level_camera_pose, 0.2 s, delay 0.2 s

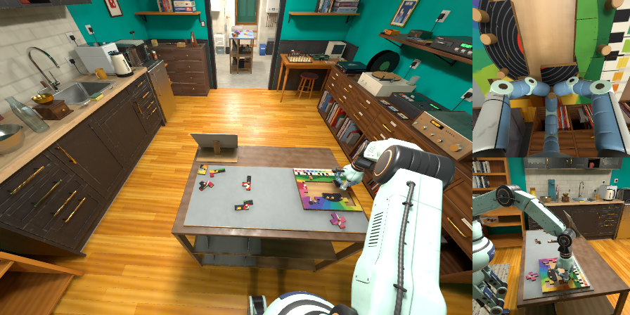R 568 712 480, 0 100 0, 60 0 80, 7, tips 0 -11 131, 11 6 131, -9 5 132. Base. Camera 1563, 0 72 70, 100 0 0
R642678370500600500560500580007t500500500i500500500m500500500 B500500500

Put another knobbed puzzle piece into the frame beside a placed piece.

R642680370502600501561498579000t500506496i490495493m509494493
